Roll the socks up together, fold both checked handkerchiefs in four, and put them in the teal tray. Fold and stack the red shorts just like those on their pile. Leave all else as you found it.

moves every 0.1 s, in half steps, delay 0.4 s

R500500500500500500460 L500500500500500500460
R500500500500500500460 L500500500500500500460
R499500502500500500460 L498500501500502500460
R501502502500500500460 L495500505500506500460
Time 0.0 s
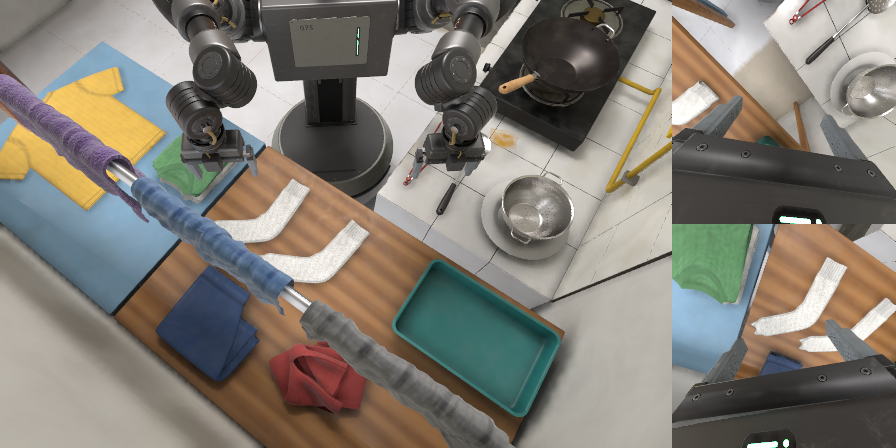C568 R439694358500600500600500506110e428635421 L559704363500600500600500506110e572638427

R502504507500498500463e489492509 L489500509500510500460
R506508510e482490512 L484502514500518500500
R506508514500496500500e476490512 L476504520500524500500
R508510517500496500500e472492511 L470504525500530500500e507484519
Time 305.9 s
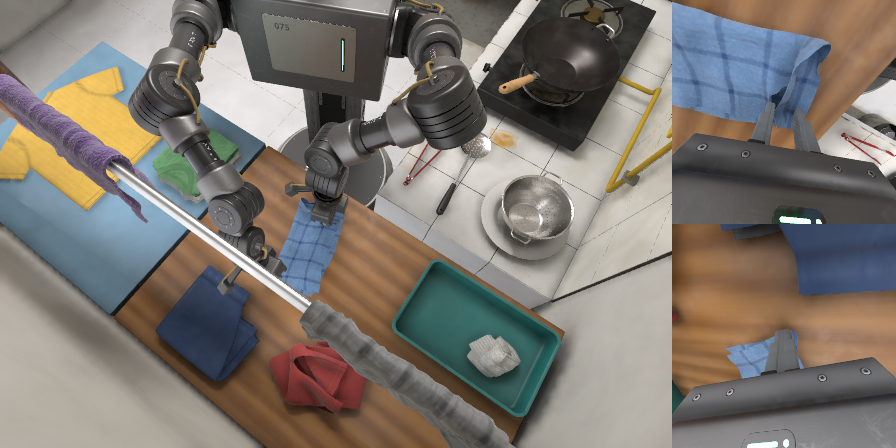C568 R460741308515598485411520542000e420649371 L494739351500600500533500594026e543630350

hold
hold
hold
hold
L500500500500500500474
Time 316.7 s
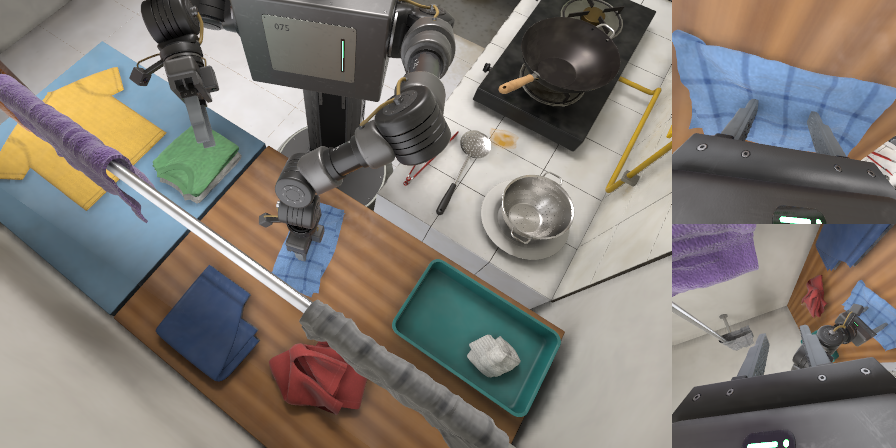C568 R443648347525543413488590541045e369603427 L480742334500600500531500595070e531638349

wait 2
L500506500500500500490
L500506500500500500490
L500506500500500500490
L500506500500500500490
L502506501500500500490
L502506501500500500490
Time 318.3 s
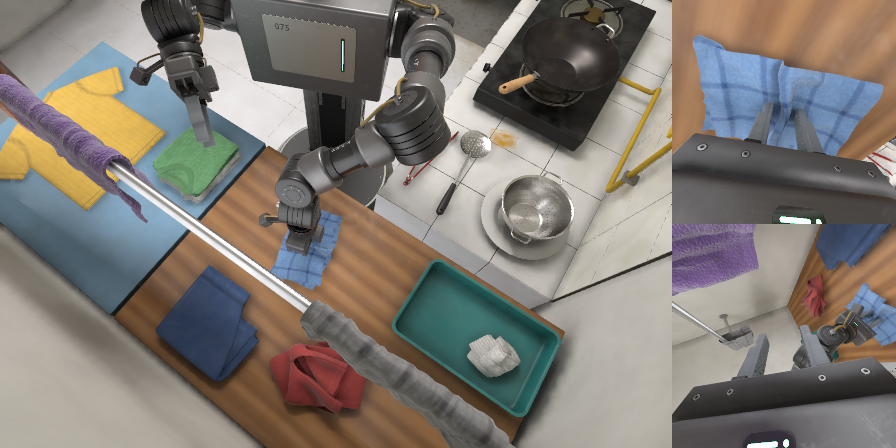C568 R443648347525543413488590541045e369603427 L480742334500600500531500595027e531638349

L501506498500500500494
hold
L502508501
hold
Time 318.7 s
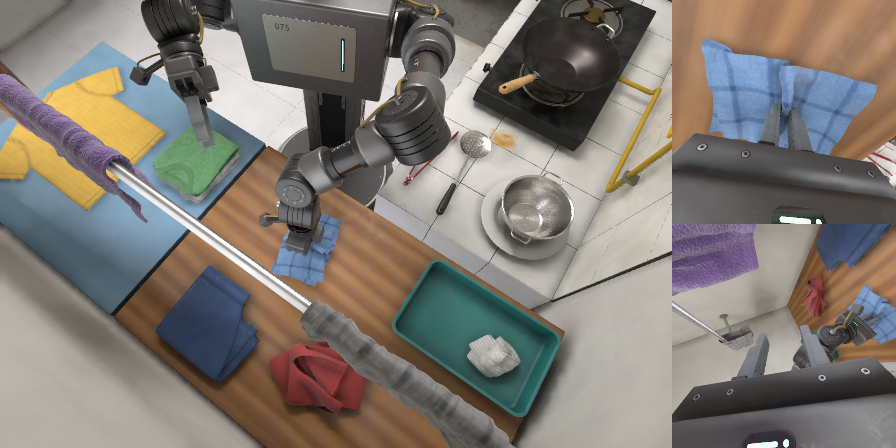C568 R443648347525543413488590541045e369603427 L480742334500600500531500595007e531638349

L502506501
hold
hold
hold
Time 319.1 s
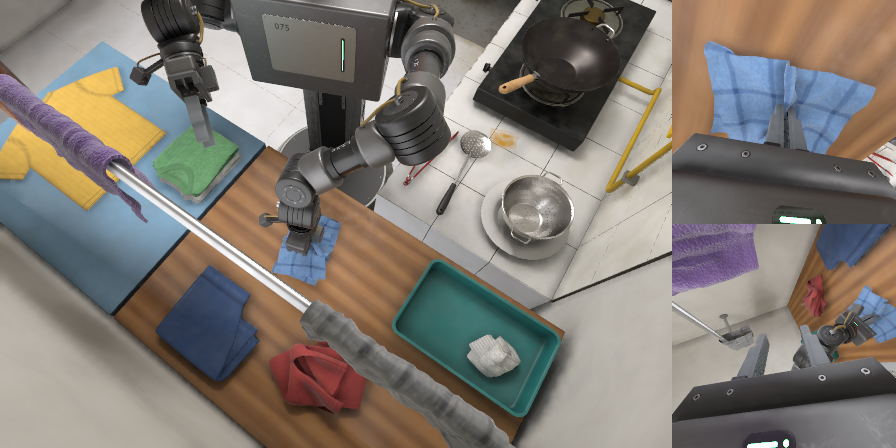C568 R443648347525543413488590541045e369603427 L480742334500600500531500595003e531638349

hold
hold
hold
hold
hold
L502508501
hold
L502506501
hold
hold
hold
hold
hold
L502508501
hold
L502506501
hold
hold
hold
hold
hold
L502508501
hold
L502506501
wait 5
L502508501
hold
L502506501
hold
hold
hold
hold
L500502500
L502504501
L502500501
L502492501
L500482500
L500472500502502501500
L500466500
L502464499
L502462499
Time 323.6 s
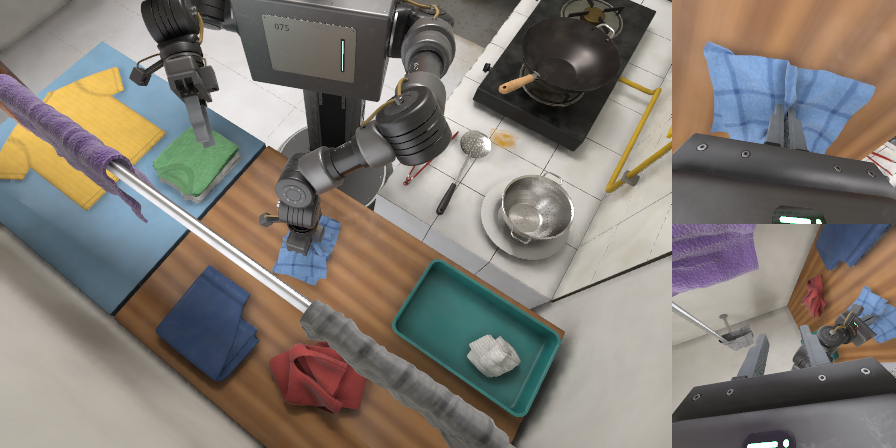C568 R443648347525543413488590541045e369603427 L480741334500600500531500595003e531637349

L502462499
L504458499
L507456498
L512452495
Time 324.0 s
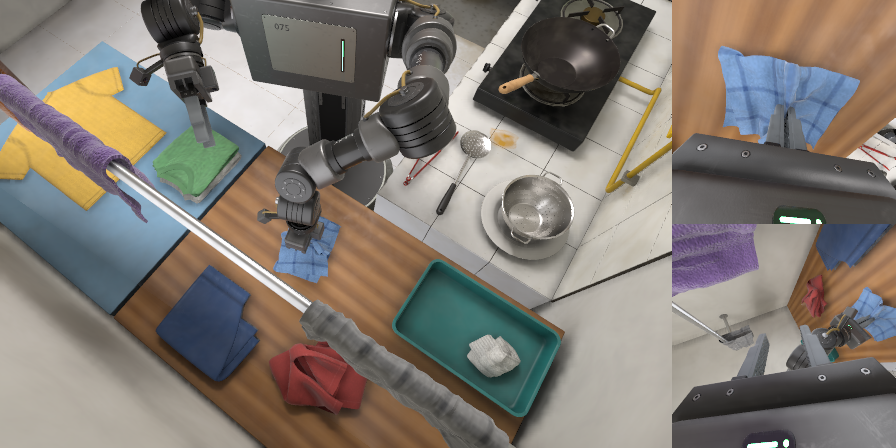C568 R443648347525543413488590541045e369603427 L480734334500600501532499595003e533633351

L514450494
L517446492
L519446493
L519446493
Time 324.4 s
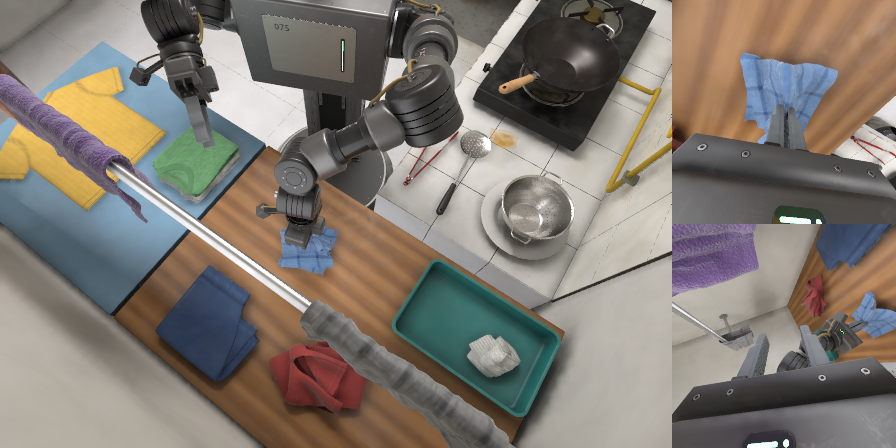C568 R443648347525543413488590541045e369603427 L481726333500600501532500595003e535627353

L519446493
L519448493
L517452492
L514462494
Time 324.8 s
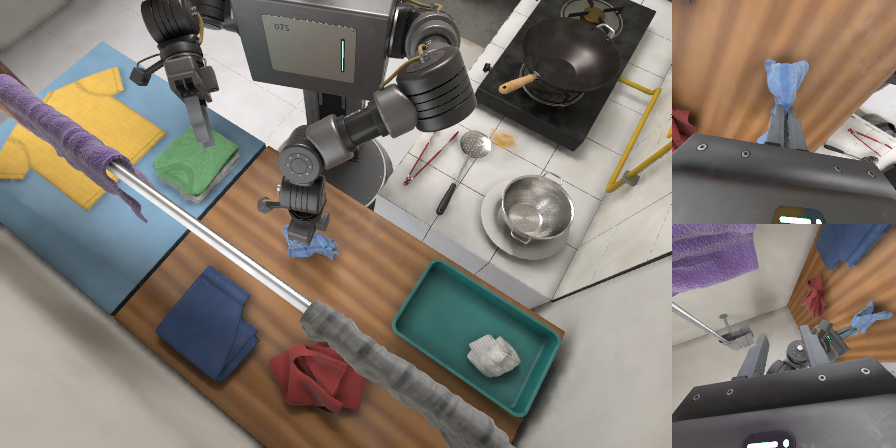C568 R443648347525543413488590541045e369603427 L485716332500600501532499595003e539621356

L509474496
L505484497
L502492499
hold
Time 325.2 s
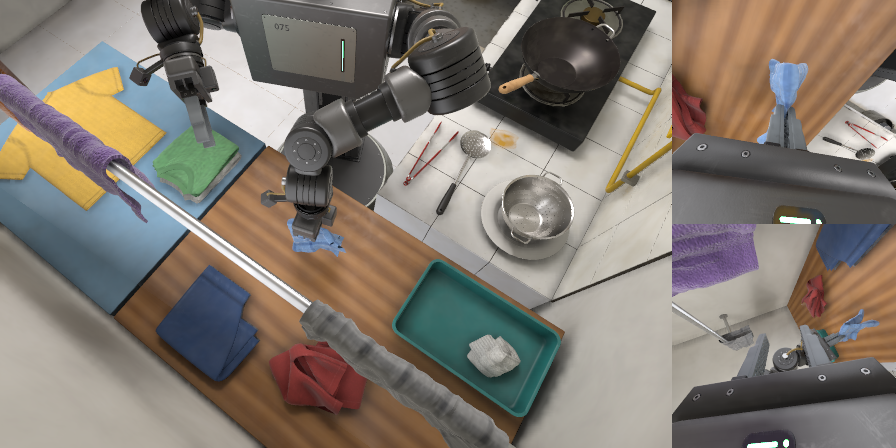C568 R443648347525543413488590541045e369603427 L488706330499600501532500595003e542616359

hold
hold
hold
hold
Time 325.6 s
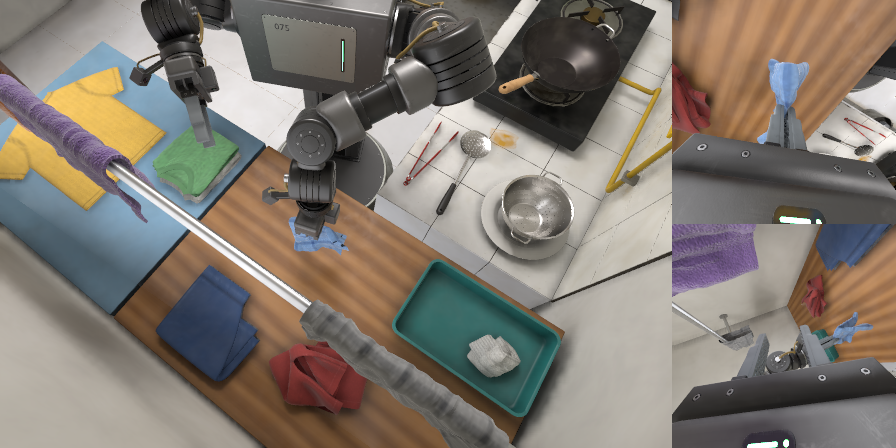C568 R443648347525543413488590541045e369603427 L489703330500600501532499595003e543615360

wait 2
L502500499
L507498496498502499500
L516496488496502501500
L527494479493504502500
L543494464491506504500
L559490452488508505500
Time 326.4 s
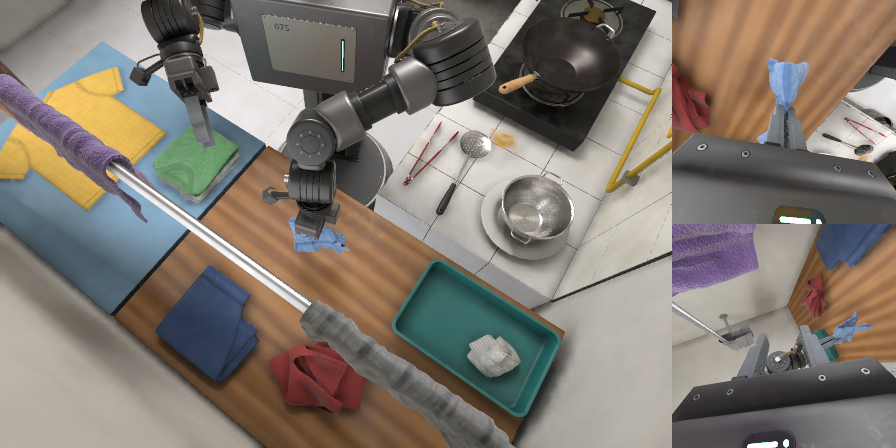C568 R443648347525543413488590541045e369603427 L489703330500600500532500595003e543614360

L570488445486510506500e573504500
L573488442483510508500e580510498
L575488440483510508500e585522493
L578488439483510508500e582520498
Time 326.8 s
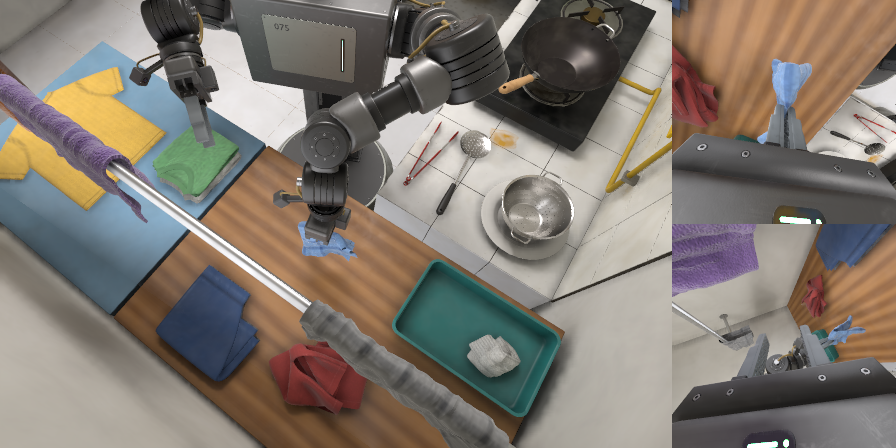C568 R443648347525543413488590541045e369603427 L497702323498600495536506593003e550614360

L576488438483510508500e578520503
L576486438481510507500e576526503
L576486438481510507500e574528504
L576490438482510505500
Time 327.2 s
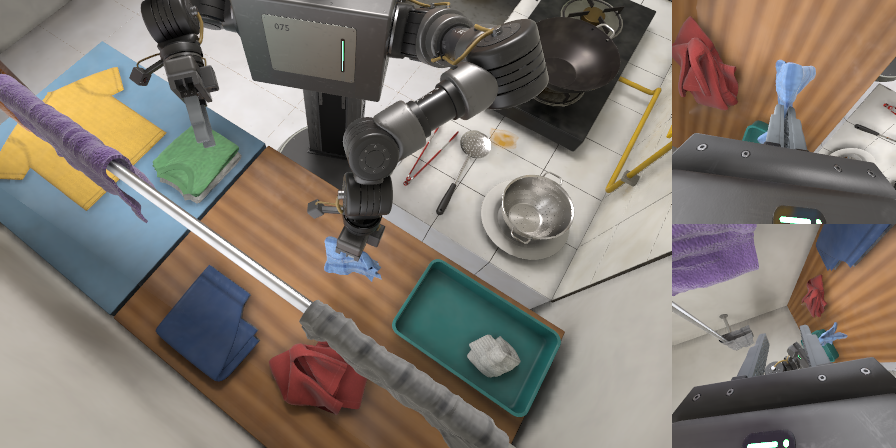C568 R443648347525543413488590541045e369603427 L511700312491598484542518589003e566617359

L573494440483508508500
L569498441483506510500
L567502440481506509500
L563508441481506509500
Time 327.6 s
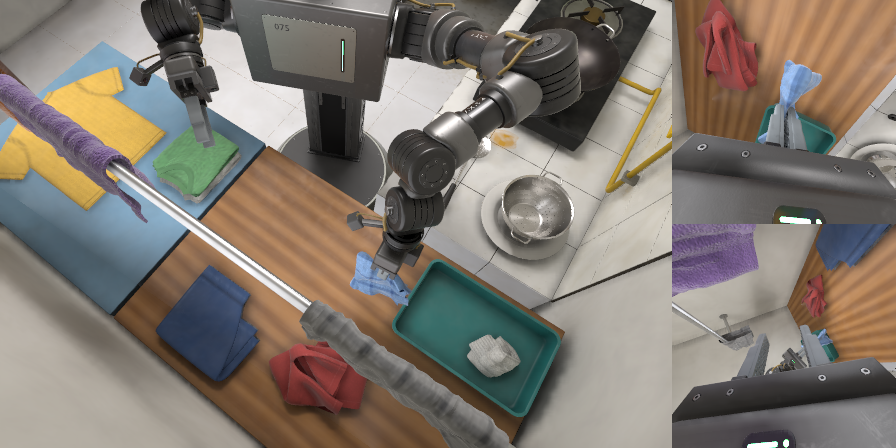C568 R443648347525543413488590541045e369603427 L524697301486596475546529584003e578621360

L561510440480504511500
L560512444482504512500
L554516449482504512500
L545522459483502510500
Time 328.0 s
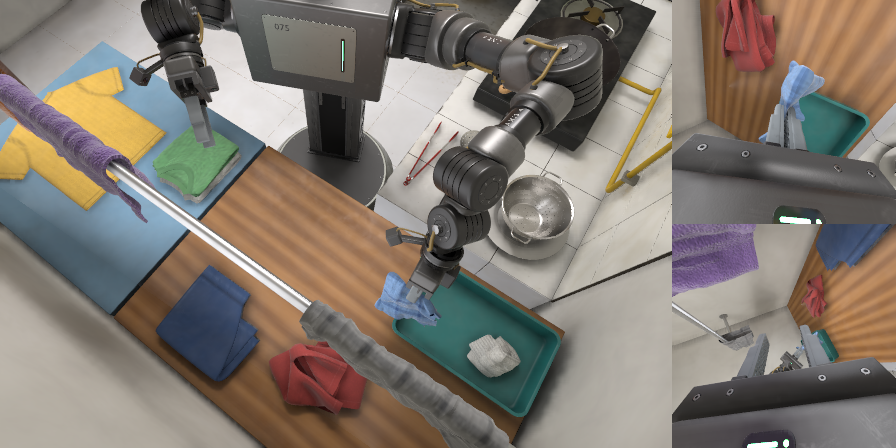C568 R443648347525543413488590541045e369603427 L539697288478590464548543577003e592627362

L532528469485502508500
L520536481488502507500
L509542490490500507500
L504548499492500506500
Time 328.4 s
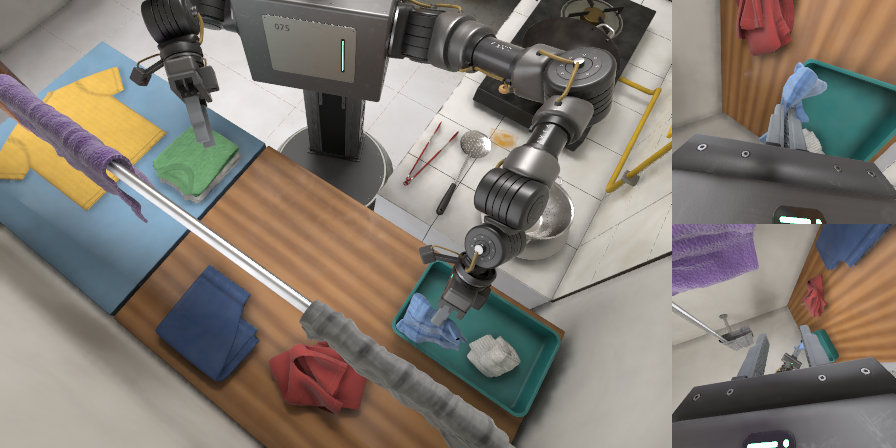C568 R443648347525543413488590541045e369603427 L550701277470584454546555570003e601635364

L505546505493500504500
L506540510493500504500
L508534515495500505500
L511528520495500505500
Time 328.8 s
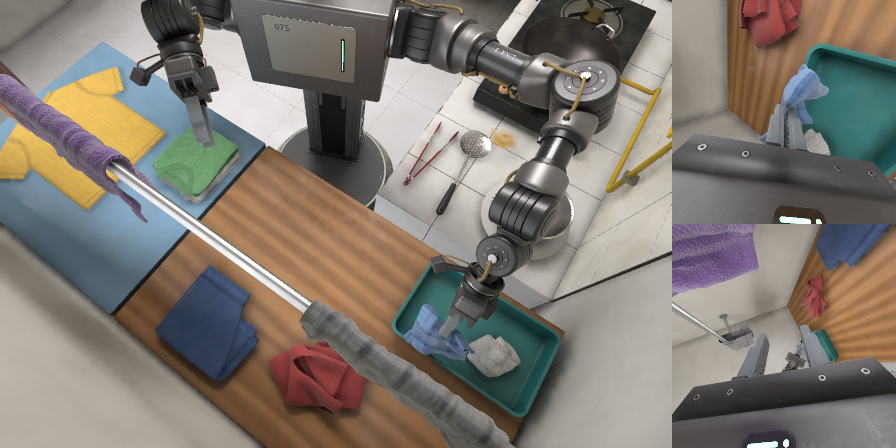C568 R443648347525543413488590541045e369603427 L552709275466579449544562566003e606642364

L516524525
L518522526498500501500
L517522528498500501500
L518522526
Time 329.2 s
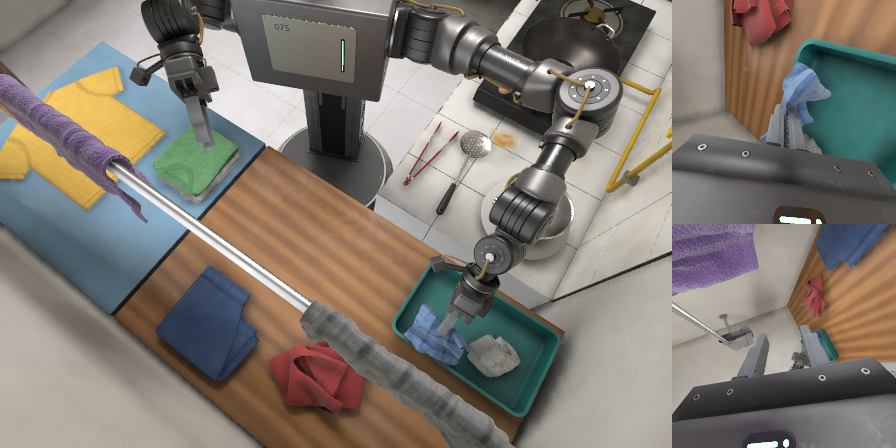C568 R443648347525543413488590541045e369603427 L554715277464576446542565563003e610647366

L518524526
R500500500 L516524525e526526520
L516526525e524526519
L516526523e518520516
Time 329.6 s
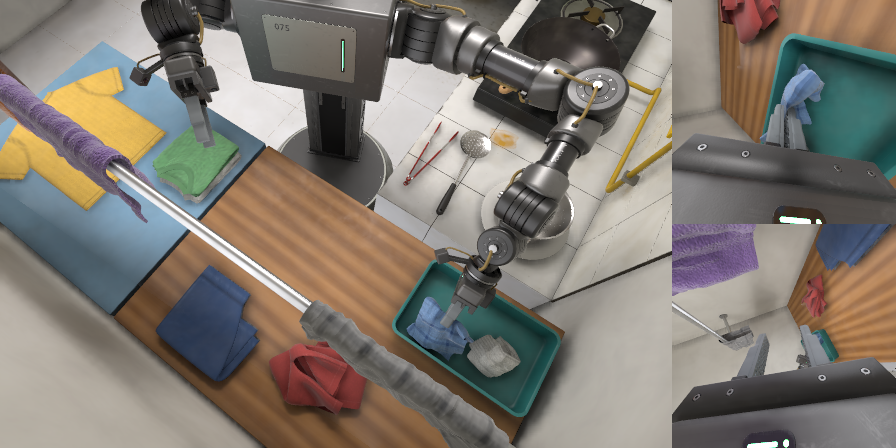C568 R443648347525543413488590541045e369603427 L558720282464574444541567562003e617651371

L516526523
L514524523
L514524523
L514524523
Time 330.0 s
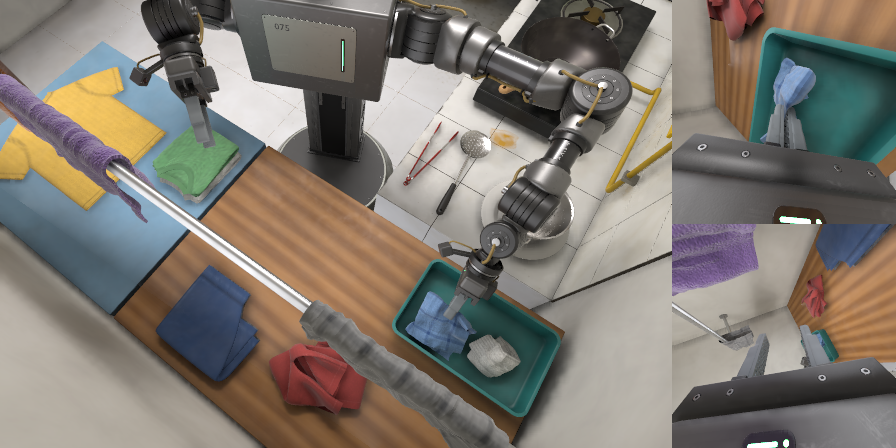C568 R443648347525543413488590541045e369603427 L560725286464574444541567562003e621655373

L514522523
L511518520
L508514515e511520512
L507512510e511522512
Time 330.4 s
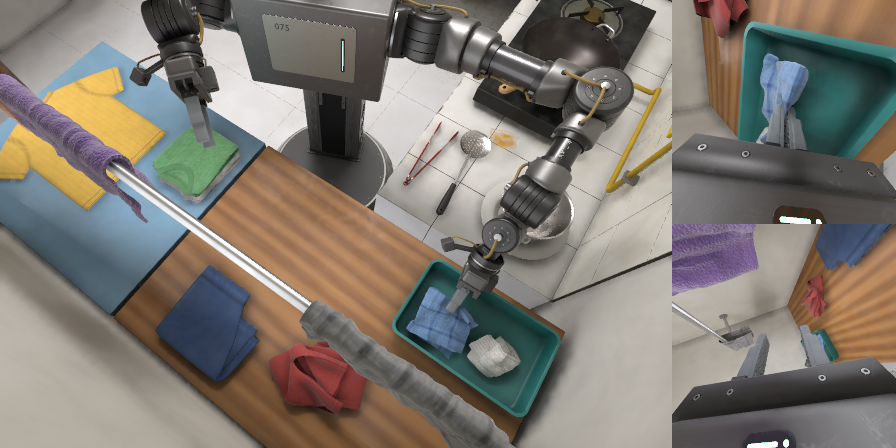C568 R443648347525543413488590541045e369603427 L563729291464574444541567562003e624658377

Le508514509
L503504503
L499500502
hold
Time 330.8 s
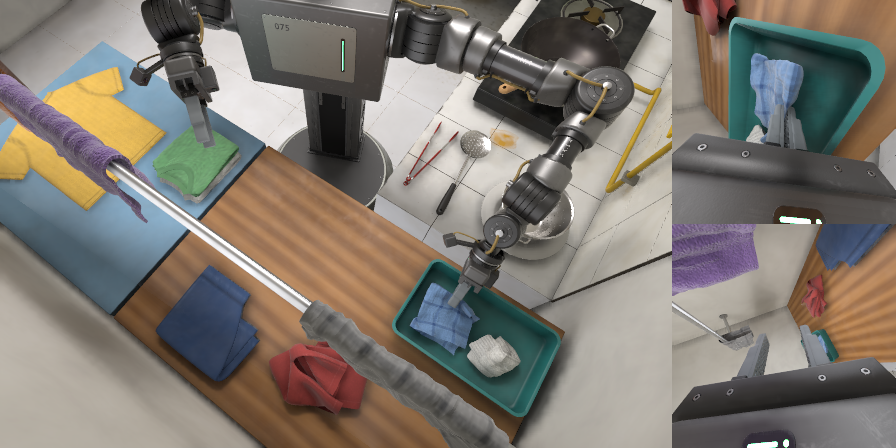C568 R443648347525543413488590541045e369603427 L566733295464574444541567562003e628662380

hold
L500500500
hold
L500500500500500500521
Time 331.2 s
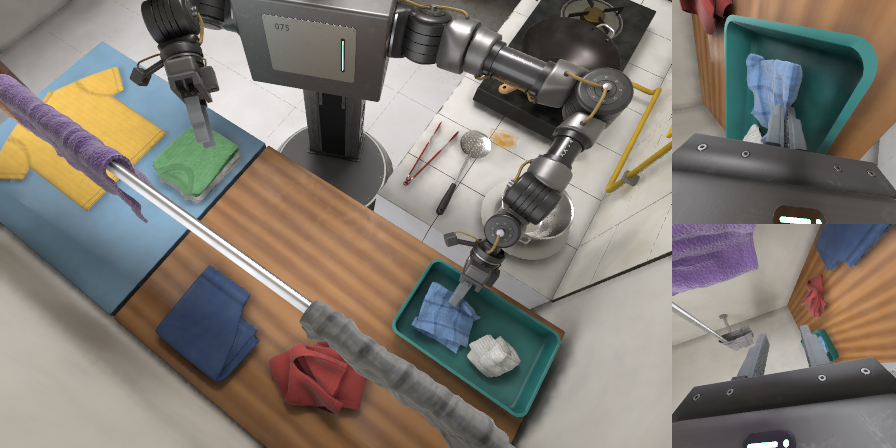C568 R443648347525543413488590541045e369603427 L566734295463574444541567562003e628663381

hold
hold
L500502500
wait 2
L499500502
L499502502
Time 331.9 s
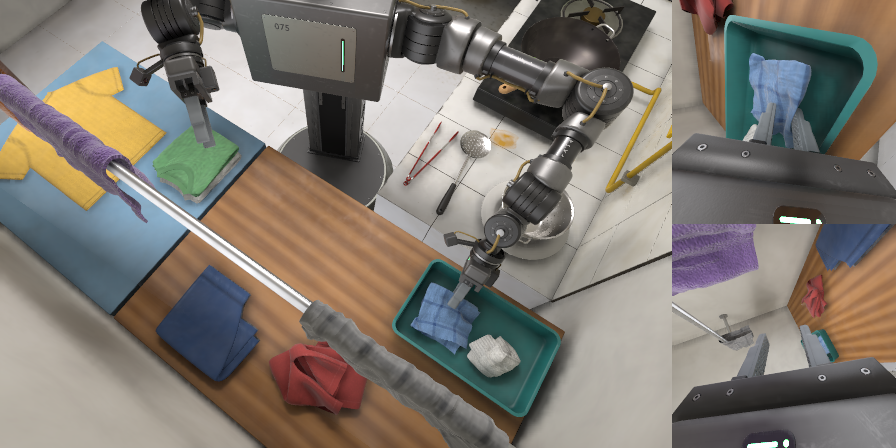C568 R443648347525543413488590541045e369603427 L566734295463574444541567562024e628663381

L501506502
L503506503
L504504507
L506498510
L509494513
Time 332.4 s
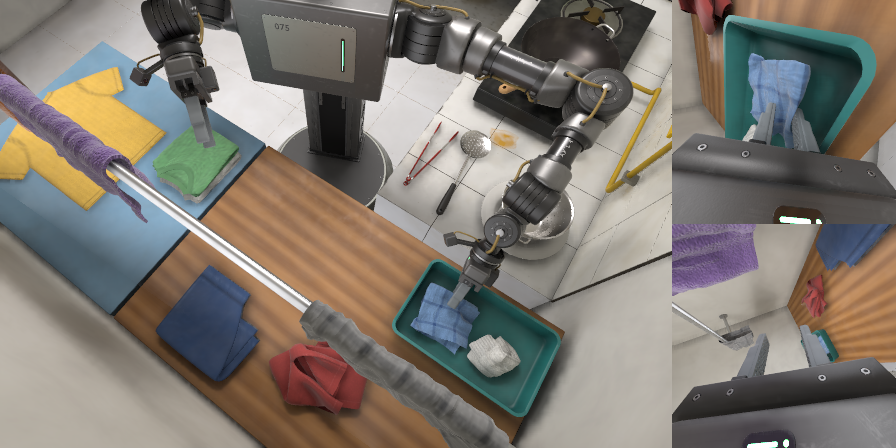C568 R443648347525543413488590541045e369603427 L566734295463574444541567562024e628663381

L511488513
L510484515
L508476515
L507466512
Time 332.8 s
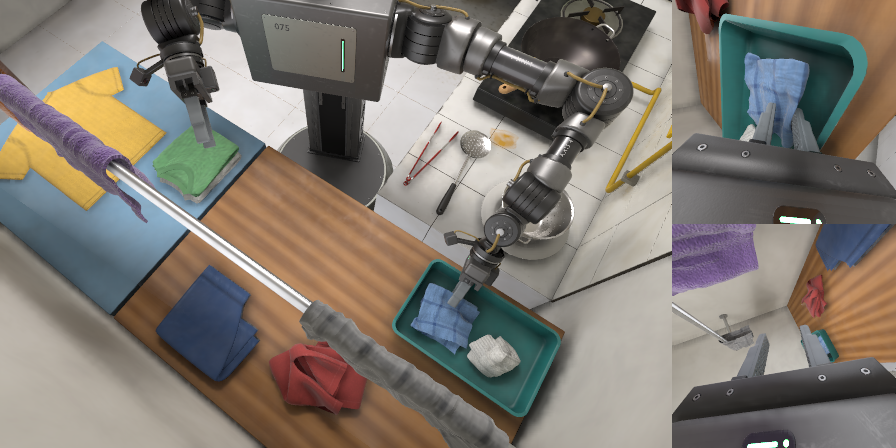C568 R443648347525543413488590541045e369603427 L567735297463574444541567562024e629664383

L506460510
L500454506
L493450504
L487446501
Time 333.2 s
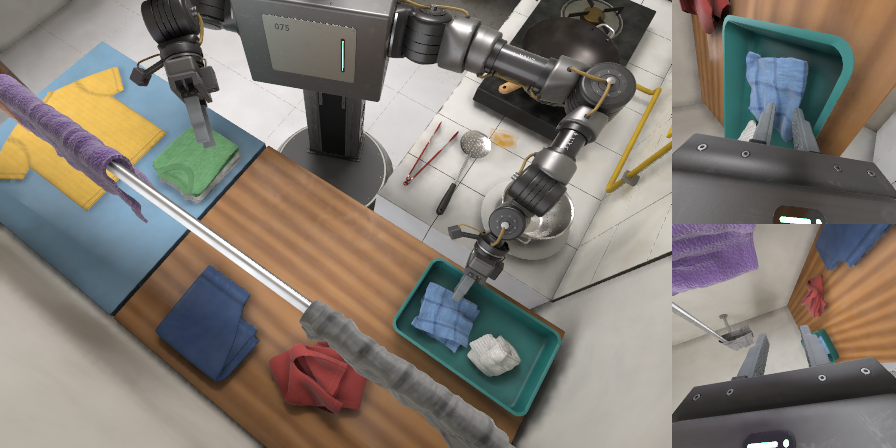C568 R443648347525543413488590541045e369603427 L569732299464574444541567562024e631664385

L487450501
L490458499
L492474500
L496488499
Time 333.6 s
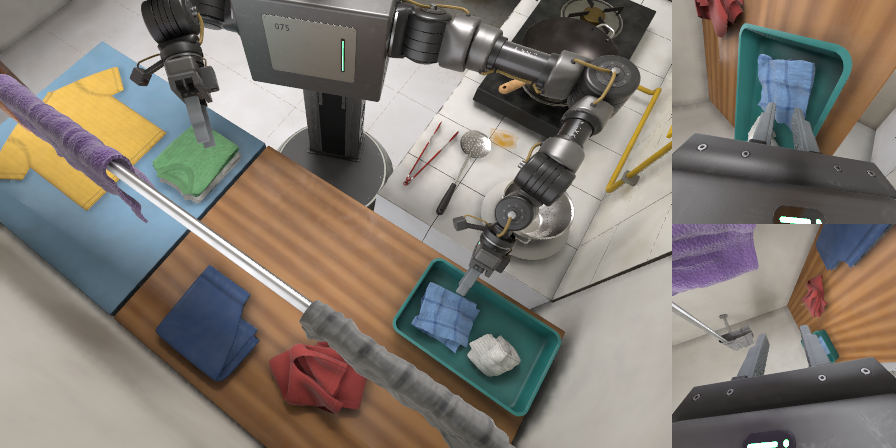C568 R443648347525543413488590541045e369603427 L569723300463574444541567562024e632662388

L498496499
hold
hold
L501502496502498499476e495490495
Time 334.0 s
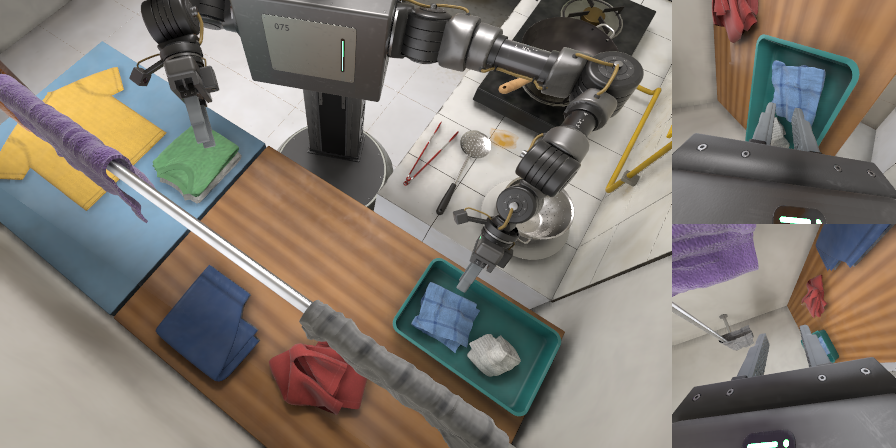C568 R443648347525543413488590541045e369603427 L567715300464574444541567562024e632659387

L501508488505494497500e488484484
L504518472512486495500e474478466
L507528460516478494500e460476449
L510536451521474491500
L508536448521474491500
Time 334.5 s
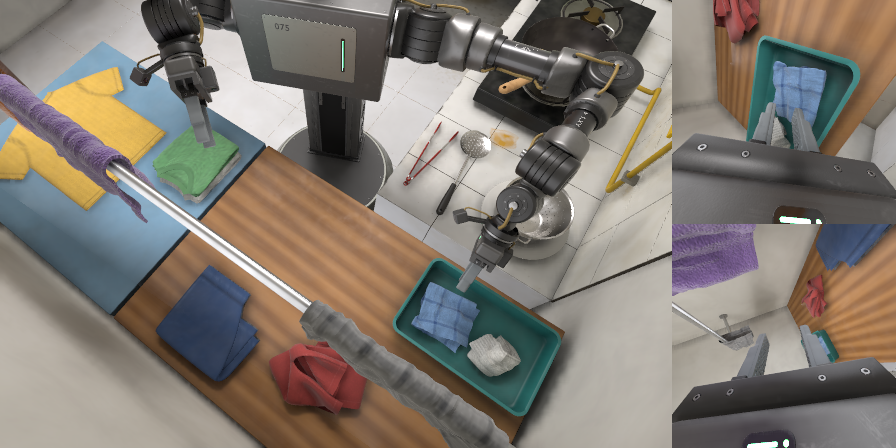C568 R443648347525543413488590541045e369603427 L567715300464575444541566563013e630657386

L508536448524472490500
L508536448524472490500
L510534451521472491500
L508534457519476493500
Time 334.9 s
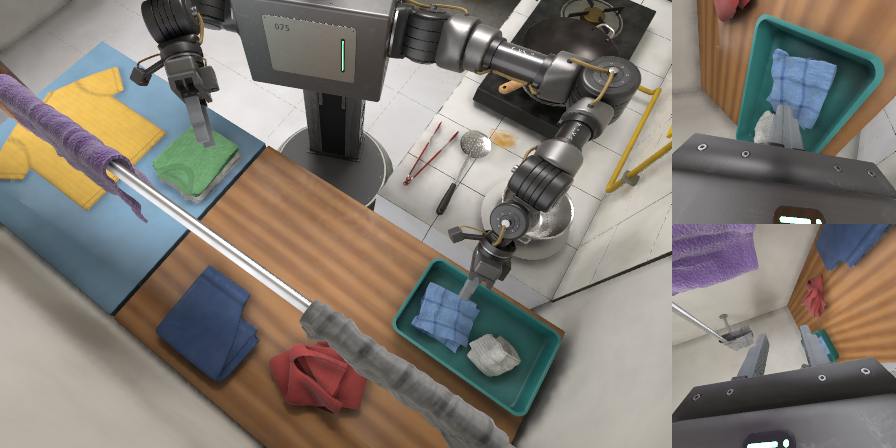C568 R443648347525543413488590541045e369603427 L568721292475583449534556575000e621652374

L507532469512484493500
L502530480507492496500
L501528490502496499500
L500528494
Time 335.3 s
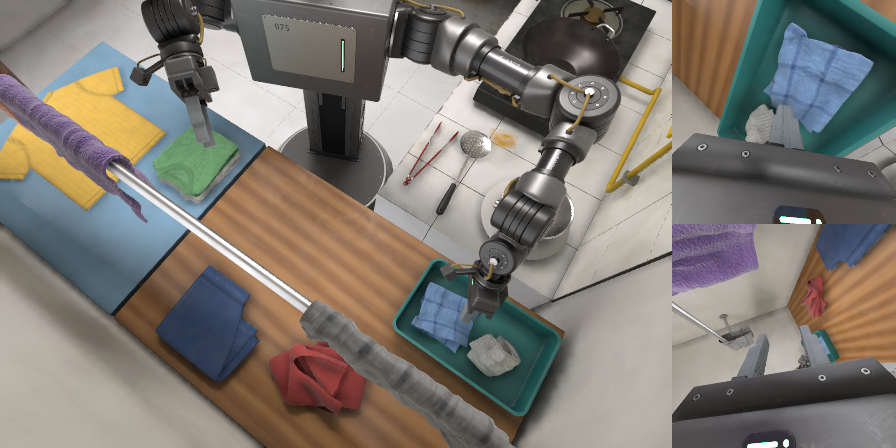C568 R443648347525543413488590541045e369603427 L570728282489591459522542588000e606651361

L499528496
L497524495
L495516495
L492510491
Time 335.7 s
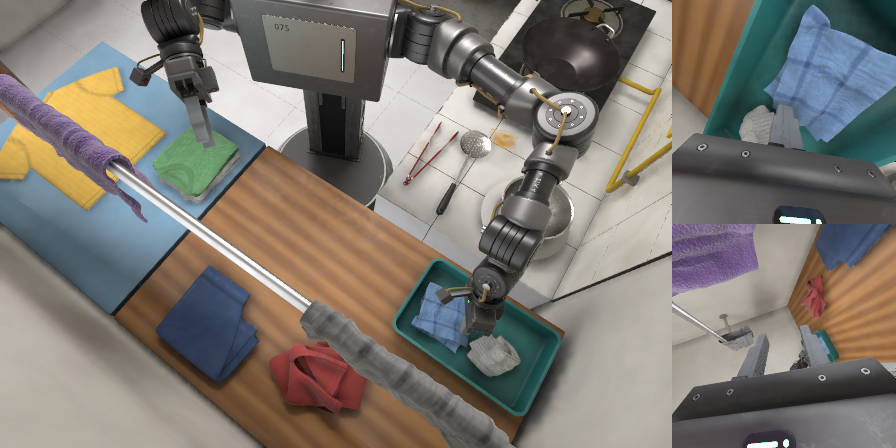C568 R443648347525543413488590541045e369603427 L570734278493593463517537591000e601653357

L489504488
L487502488
L487500488
L486500490
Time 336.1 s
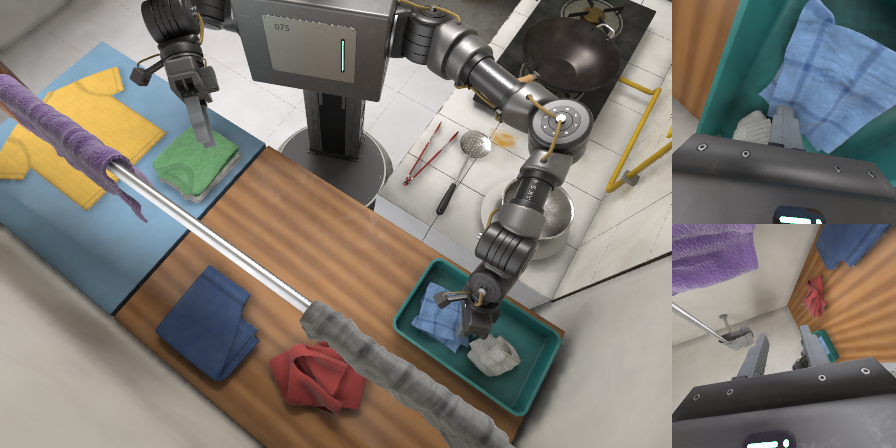C568 R443648347525543413488590541045e369603427 L570738277493593463517537591000e600655356

L488498490
L488494490
L491484493
L495476496
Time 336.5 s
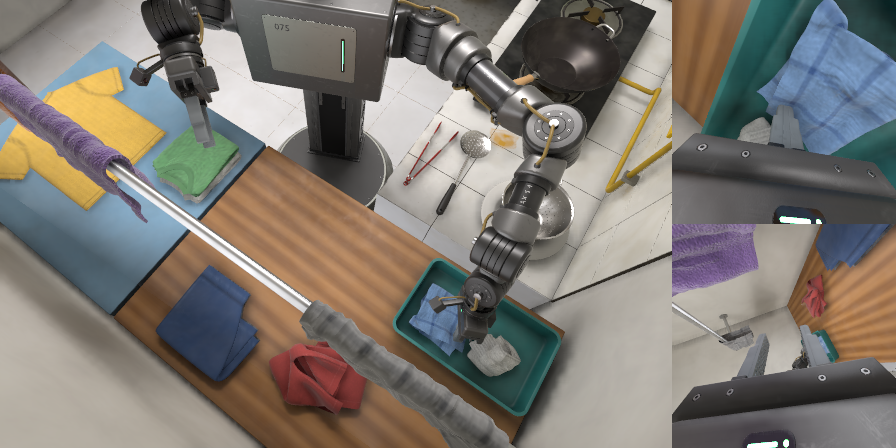C568 R443648347525543413488590541045e369603427 L567739275493593463517537591000e597656354

L499468498
L500468500
L500474500
L498484499
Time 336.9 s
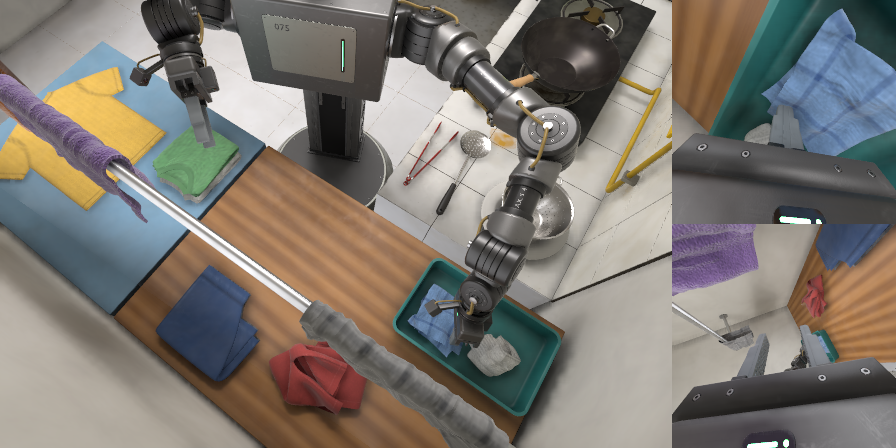C568 R443648347525543413488590541045e369603427 L565737273493593463517537591000e595655353

hold
hold
hold
R500500500498500499489 L502498501500500500540
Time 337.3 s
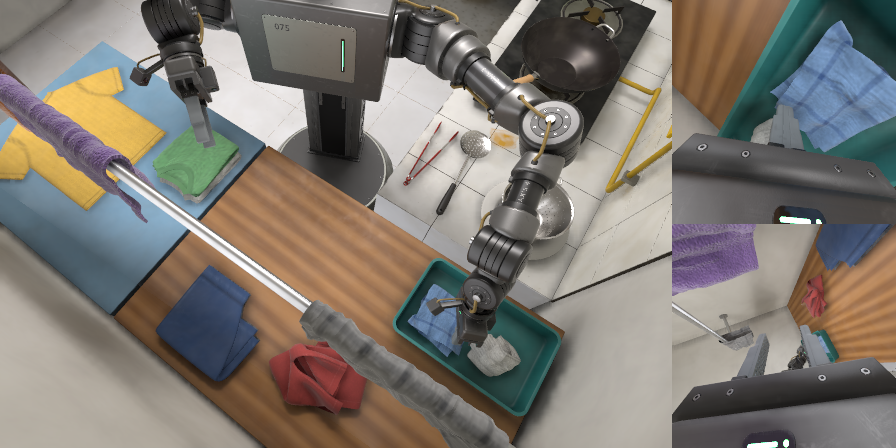C568 R443648347525543413488590541045e369603427 L565731273493593463517538591000e595652353

L500496500499498502540
R503500497498498501500 L498490499497492503540
R506498493496498505500 L496484501494486507530
R511498491495498509500 L496476501493478510500
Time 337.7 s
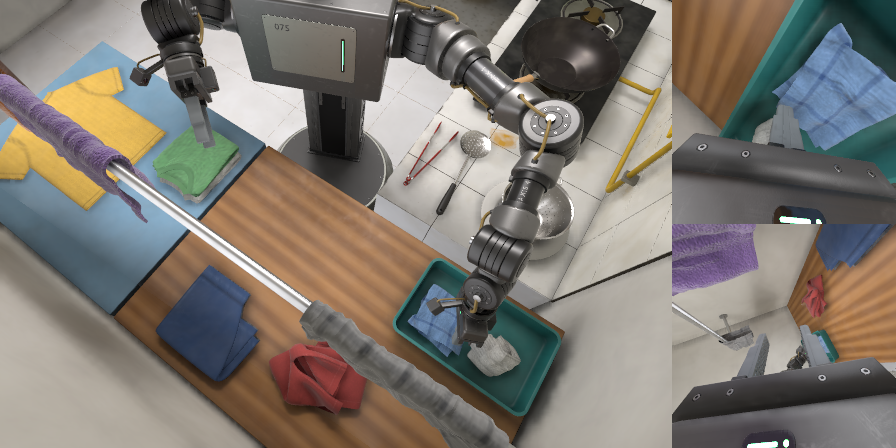C568 R443648347525543413488590541045e369603427 L565731273493593463517538591000e594652353

R513498489495500511500 L496468501492472514500
R516496486493498510500 L494464500489468516500
R515496483490498512500 L493462502487466517500
R515498483490498512500 L491460502486464519500
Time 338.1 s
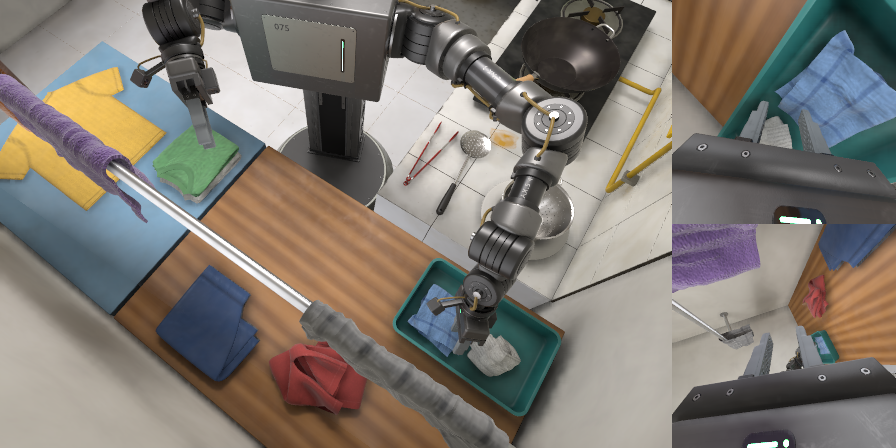C568 R444648346525541412485591538034e371603426 L564728273492591460508541591044e597651355

R515498483492498512500 L492458500488464520500e518488516
R517496484492498512500 L494460500488464520500e513488512
R517496484492498512500 L492462500488466521500
R518496482490498514500 L490464497487468523500
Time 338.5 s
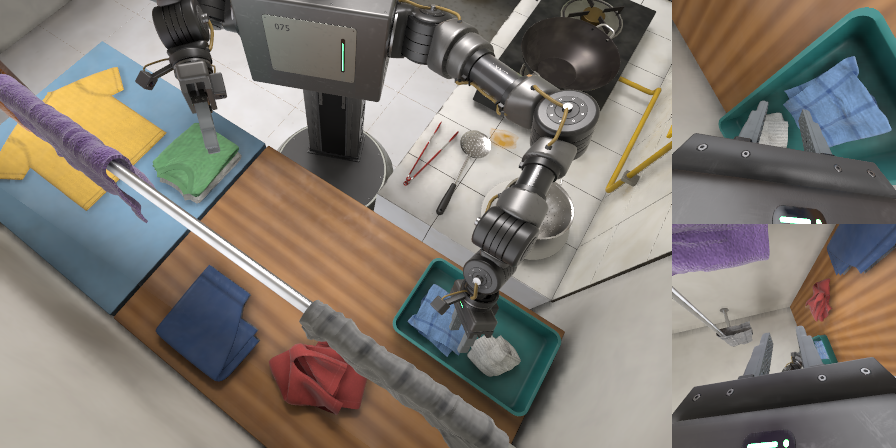C568 R447647343523538411477591533034e376601423 L563721273492587451482547586044e602650358

R516496480490498514500 L491466495487470525500
R519496478490498514500 L491470495486474527500
R517496478492498512500 L491472493485474529500
R517496478490498512500 L490472493485474531500
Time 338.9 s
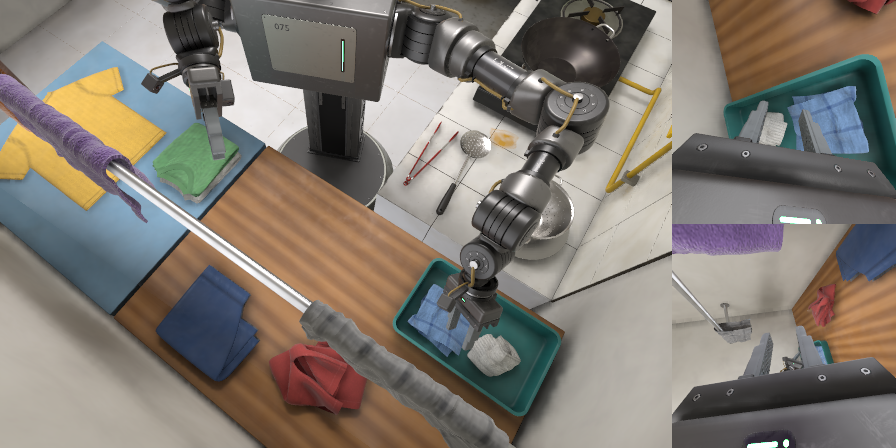C568 R450647339521535409469591528034e381599419 L562713273493581442456549575044e605649361

R517496478490498514500 L490470493485474531500
R517496478490498514500 L490470493485476529500
R519494478492498514500 L491472493485476529500
R519496478492498514500 L491472493485474531500
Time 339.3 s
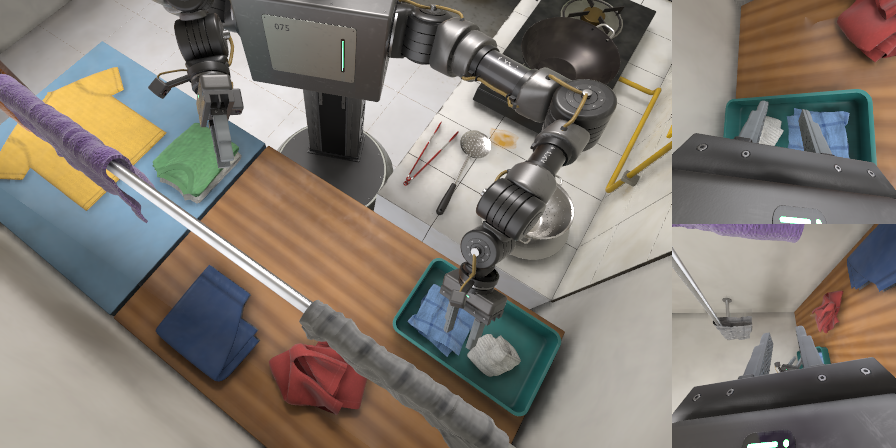C568 R453646335519532407461589523034e385599416 L560708272490575434437546562044e608650363

R519496478490498514500e530496488 L491470493485474531500
R517496478490498514500 L491470493485474531500
R517494478490498512500 L493472494485476529500
R517494478490498512500 L491472495485476529500
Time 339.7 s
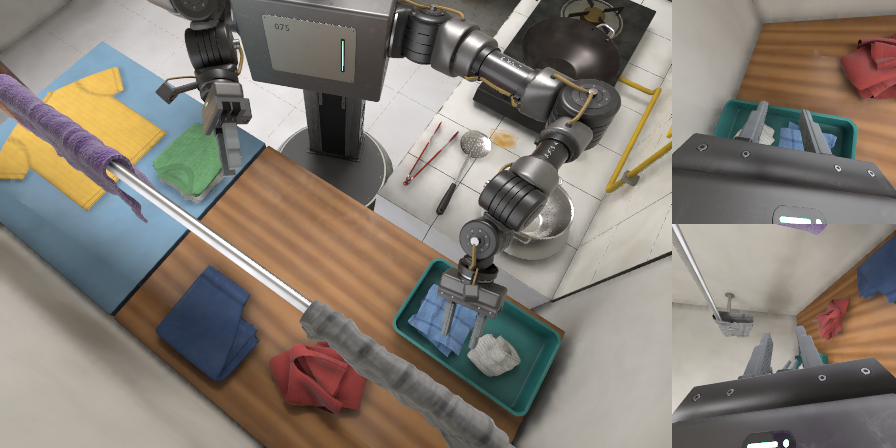C568 R457645330518528406451586516034e391599412 L558702270487564424417535543044e612653365

R519496478490498514500 L493470494485476529500
R519496478490498514500 L491470493485476531500
R519496476492498514500 L494472492485478531500e500500500
R517494476490498514500 L492474491484482533500
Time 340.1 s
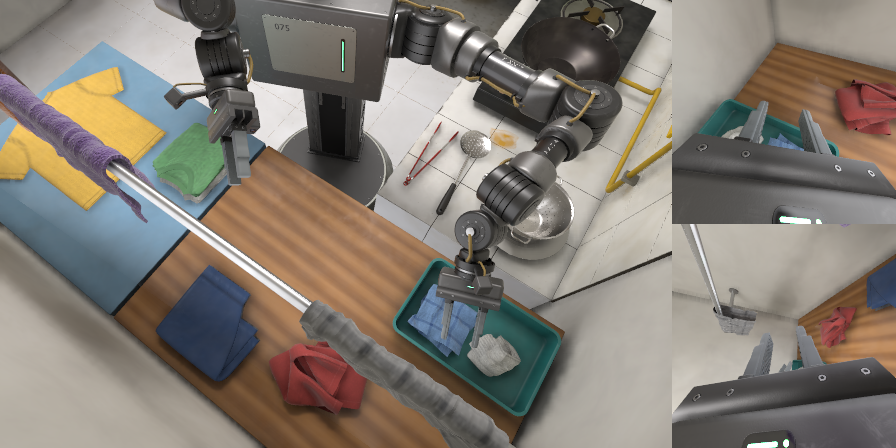C568 R460644326517524404445583511034e395599410 L557697269488555417406522528044e613655366

R518496474490498514500 L490472491484486535500
R520496472489498516500 L489472488485492537500
R521496471489498516500 L489472487485496537500
R520496472489498516500 L489474487485498539500
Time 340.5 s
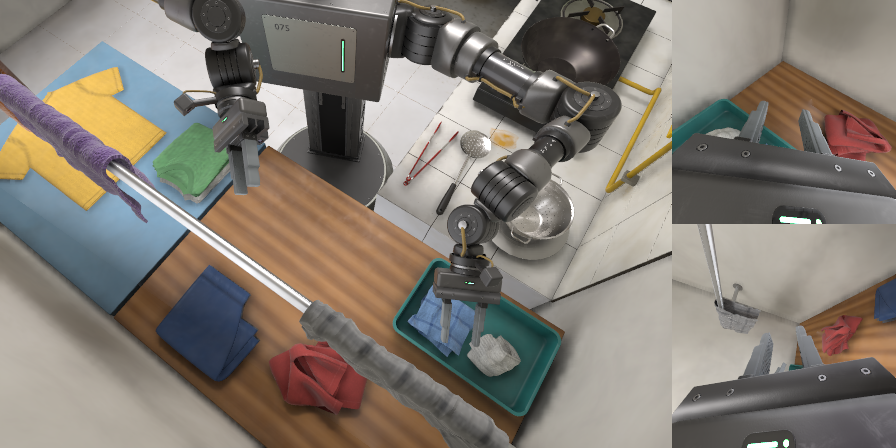C568 R464643321516519403436577504034e401600406 L555691268491543410400500510044e614656366

R518496472489498516500 L489474488485498539500
R519496470489498516500 L487472488485500539500
R521496471489496516500e521506485 L487470486483500539500
R521494471489496516500 L489472487483500539500
